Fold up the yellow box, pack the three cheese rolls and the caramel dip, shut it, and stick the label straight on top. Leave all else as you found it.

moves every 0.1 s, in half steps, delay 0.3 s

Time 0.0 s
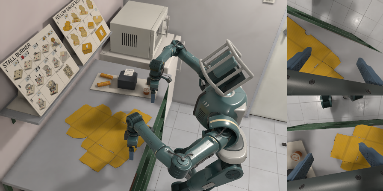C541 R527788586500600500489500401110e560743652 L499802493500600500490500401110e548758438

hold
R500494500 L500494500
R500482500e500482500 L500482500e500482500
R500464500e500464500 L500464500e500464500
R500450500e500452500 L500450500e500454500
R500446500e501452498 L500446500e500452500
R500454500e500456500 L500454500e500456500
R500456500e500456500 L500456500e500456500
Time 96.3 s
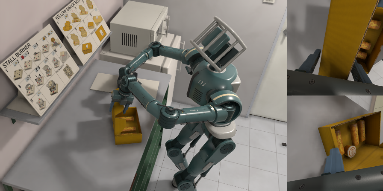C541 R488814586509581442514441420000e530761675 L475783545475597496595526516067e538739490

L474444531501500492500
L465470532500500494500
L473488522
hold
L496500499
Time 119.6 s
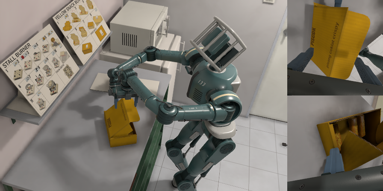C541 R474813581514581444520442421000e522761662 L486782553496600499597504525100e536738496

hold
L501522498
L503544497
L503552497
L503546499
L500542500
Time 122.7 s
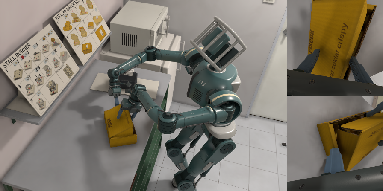C541 R474813581514581443520442421000e522761662 L485805552465593491590536524073e537748490

hold
hold
L500506500502500490503
L502508501503500480507
L506510502505500474500
L509508503505500474507
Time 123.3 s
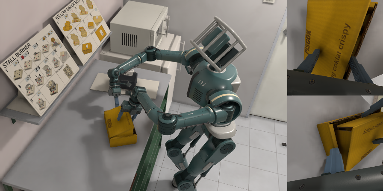C541 R474813581514581443520442421000e522761662 L485809552465593491590536524072e537749490

L511510504508500473500
L515510506508500473508
L516512504505500474500
L510516502505500476500
L508518503504500482500
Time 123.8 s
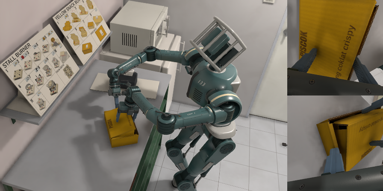C541 R474814581514581443520442421000e522761662 L486810552483598496595517525087e536751492

L506520502
L504514501500500494500
hold
hold
R501490515502506494500 L502488501
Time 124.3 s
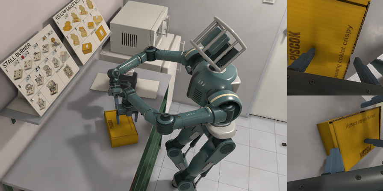C541 R474814581514581444520442421000e522761662 L488813553498600500597502526094e536753494

R502472530503514491510 L500466500501500496486
R504466548503530480507 L490458498503500497500
R510476561504546472509 L481468495505500498473
R509488567504554465500 L475482493
R510490565505554463503 L473488492503498497478
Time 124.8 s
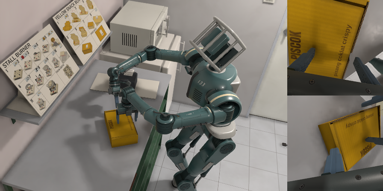C541 R474811584514582444515442420000e523760664 L488810553500600500597500526093e536752495

R513490564503554463500e530484545 L474490495505498498500
R512490566503556463504e534478547 L472490494505498498482
R512490566504554465500e538484546 L474490495504500499500
R511492564504554465503e535492538 L472488494503500499482
R511492564505554463500e537490537 L473490492503498499500
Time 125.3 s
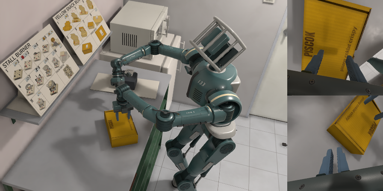C541 R476807599512580442467448421011e530757677 L483805551502600503596497526054e535750497

R510492565505554463503 L472490494504498499482
R512492566504554465500 L473492492505500498500
R512490566504554465504 L472486494505500498482
R512490566503554463500 L474488495
R510490565503554463504 L474490495503498499500
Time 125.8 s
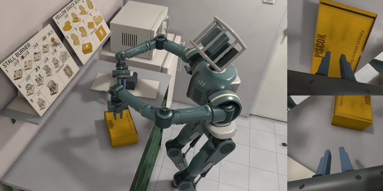C541 R479804618508580440417472452021e540753687 L475802549503600507596495527018e534749501

R510492565503554463500 L484494496
R512494566502554465503 L494498498
R513494564500554464500
R513492564499554463504
R511492564497554463500
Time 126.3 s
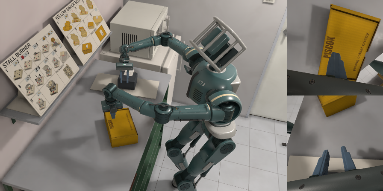C541 R481802633504580440400500493029e550751695 L470799548505599511596492528000e533748507

R511494564497554463504
R510496561495552462500
R510494559495552462504
R511496562495554462500
R510494561492554463504
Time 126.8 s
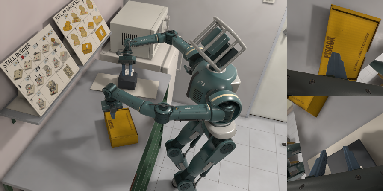C541 R485800652500579438418535544040e558750699 L469799548505599511596492528000e533748507

R510496561492552465500
R509496563492552463504
R511498564492554463500
R510500561494552464500
R510510555495540473500
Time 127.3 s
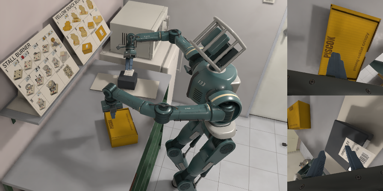C541 R487799666496576435457558570048e564750702 L469799548505599511596492528000e533748507

R509520546496526482500
R507518528499512491500
hold
hold
R501500498500500500500
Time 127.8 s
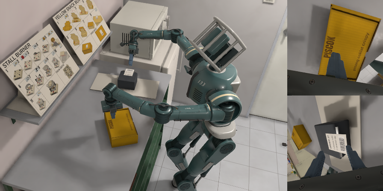C541 R490800682490574434509567574052e568750703 L469799548505599511596492528000e533748507

hold
hold
hold
L502498501
hold
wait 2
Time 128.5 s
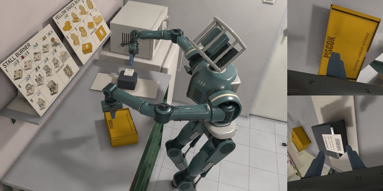C541 R490801684490574434511567573052e568750703 L469799548505599511596492528000e533748507

R493510491500502500500
R486520480
R487526476500502500500
R494522481
R500512489
R499504496
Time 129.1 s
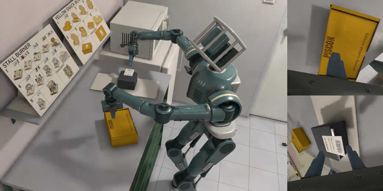C541 R489802682489574434512567573052e567750703 L470799548505599511596492528000e533748507

hold
R500500500500500500460
R500500500500500500460
R500500500500500500460
R501500498500500500463
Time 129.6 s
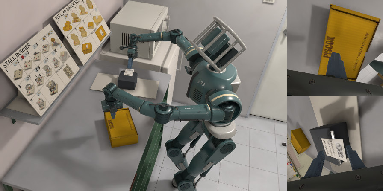C541 R488806679489574434512567573052e567751703 L470799548505599511596492528000e533748507

hold
hold
hold
hold
R499502491
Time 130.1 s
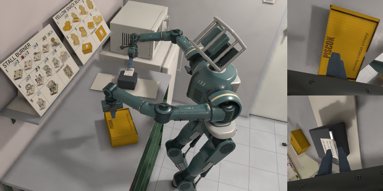C541 R488805681488575435513567574010e567750703 L470799548505599511596492528000e533748507

R499496496
R500486500
R500474511
R503464516
R503452516
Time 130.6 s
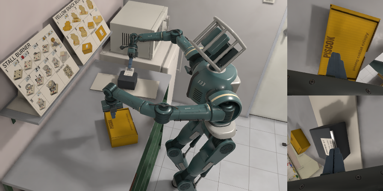C541 R488805680488575434512567574000e567750703 L470799548505599511596492528000e533748507

R504442512
R502440511
R501448509
R501470504
hold
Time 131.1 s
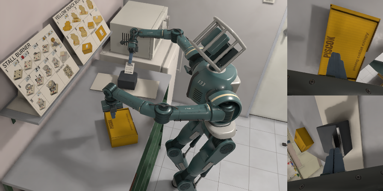C541 R489796682489574434512567573000e568749703 L470799548505599511596492528000e533748507

R500500500
hold
R499500496
R498502471501506498500
R495504443503514497500
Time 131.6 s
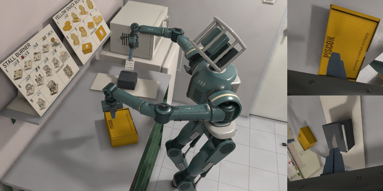C541 R489788684489574434512567573000e568748703 L470799548505599511596492528000e533748507

R495504415506520496500
R493504397508526496500
R493506387508528496500
R494506383508528496500
R497504382506528496500
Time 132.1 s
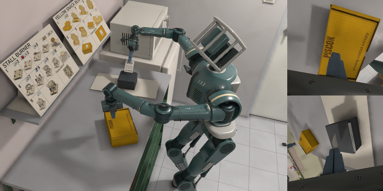C541 R488788674485576437520565574000e572748704 L470799548505599511596492528000e533748507

R498504382503528497500
R501502381503530499500
R504502384500530500500
R507500383500530500500
R509500384497530501500e433498473
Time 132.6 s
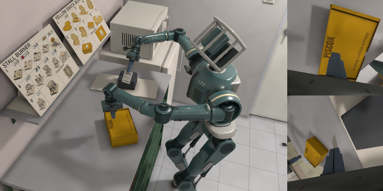C541 R487790643472581448540559570000e570748704 L470799548505599511596492528000e533748507

R507500381497532501500e419496464
R509500384499532502500e408494449
R508500386499532502500e397498432
R506500385499532502500e392498418
R503502386497530501500e394500399
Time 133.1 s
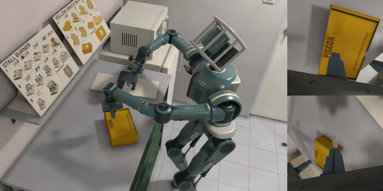C541 R489790613459581457556559558000e555749698 L470799548505599511596492528000e533748507

R501502386497530501500e398500382
R491508384497530501500e409502371
R481512384497528503500
R469516393499524504500
R464518400499520504500e461524379
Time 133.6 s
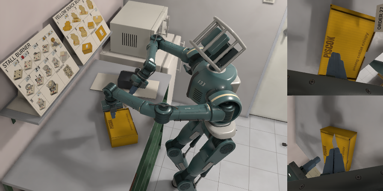C541 R490790586448580468567560543000e528748674 L470799548505599511596492528000e533748507

R465518417497518503500e477536400
R472514437497514503500e488530428
R483508466
R494502487
hold
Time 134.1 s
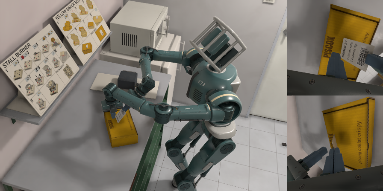C541 R483794556440578481574563524000e515753642 L470799548505599511596492528000e533748507

hold
R506514507502502501500
R510528512504504501500
R515534512e504532506
R516530508e507544505 L502504501
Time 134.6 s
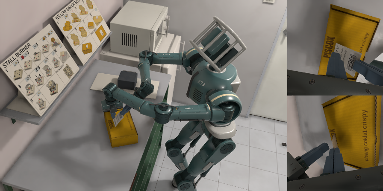C541 R481795552439577482574564522000e514755637 L470799548505599511596492528000e533748507

R515528506 L508524503
R511528504 L516546504
R508528501 L518556504502500501500
R506524500 L514554503
R504514501 L508544501
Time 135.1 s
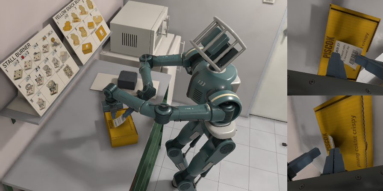C541 R484802554438577484574564521000e515762638 L470800548505599511596492528000e533749506

R502506501500500500510 L504534501
R500498500500500500509 L500520500
R500494500500500500513
hold
hold
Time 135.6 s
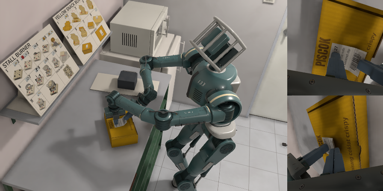C541 R486808554438577484574564521000e516765638 L473812549504599511596493528000e534755502

R498500499
R500496500500500500508
R511482504
R519468511501500498509
R516458531
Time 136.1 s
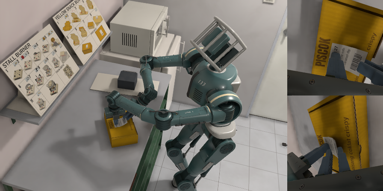C541 R486807554437576484573564521014e516765638 L473812549504599511596493528000e534755503

R503458555500500500509 L500512500
R491464576 L500494500
R484470584500500500508 L506474502
R482470585 L523470506
R482468585500500500508 L541480511
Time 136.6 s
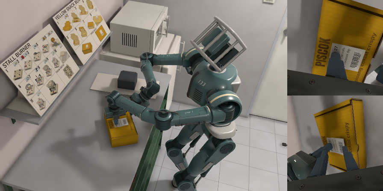C541 R489798561438577484573564521039e516761644 L473812549504599511596493528000e534755503

R480470584 L537504509
R481472580502500501505e538478571 L518520504
R484476573e538478565 L506532502
R488480557 L502532501
R494488534 L500522500
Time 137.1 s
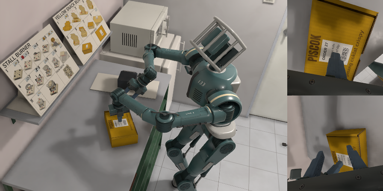C541 R485790582438577484573564521055e524758666 L479808551504599511596493528000e535753497

L500512500
L500494500
L506474500
L523470506
L541482511
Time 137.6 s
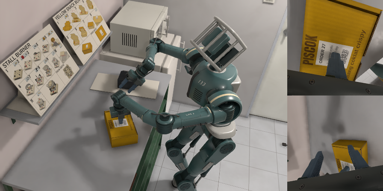C541 R482786595437576484573565522060e530754676 L480812551504599511596493528000e535755497

L533504510
L518520504
L506532502
L500532500
L500522500
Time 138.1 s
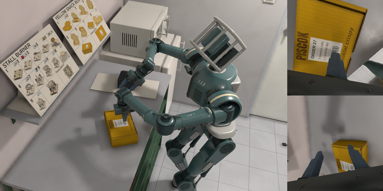C541 R482786595437576485573564522060e530754676 L485808552504599511596493528000e536754493

L500512500
L500488500
L502462494499500497510
L507436475498500499500
L517432453497500503523
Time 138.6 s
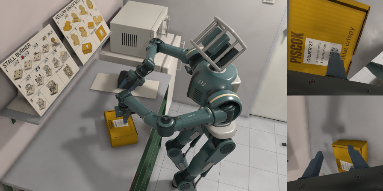C541 R482786595437576485573564522060e530754676 L486813553504599511596493528000e537756493

L524444434495500502500
L528458423493500502519
L530466417493500502500
L530466417492500504519
L530468417492500504500
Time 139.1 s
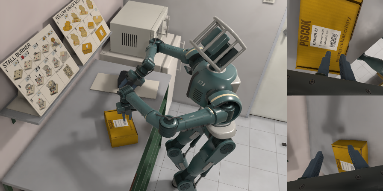C541 R482786595437576484573564522060e530754676 L489800544503600509596494528023e539749485

L529468421493500502515
L526472429493500502500
L521476442
L512486466
L504496489498500499500
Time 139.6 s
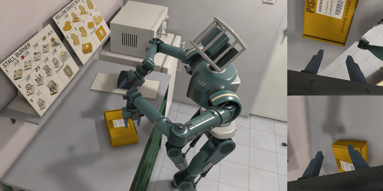C541 R482786595437576484573564522060e530754676 L498791523500600502596499528059e549744468

hold
hold
hold
hold
hold
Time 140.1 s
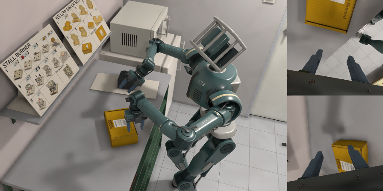C541 R482786595438577485573564522060e530754676 L501787515500600500596500528060e554743463

hold
hold
hold
hold
hold
